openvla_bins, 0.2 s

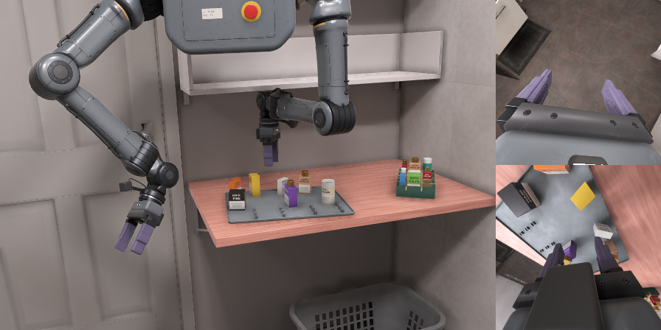R 82 -16 1588, 6 98 21, 31 -21 93, 59. L -302 210 1154, -34 87 -35, -61 8 79, 94. Base. Camera 536, -4 -97 -25

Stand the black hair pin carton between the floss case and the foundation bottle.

84 138 106 132 108 122 160 128 128 128 128 128 128 255 128 128 128
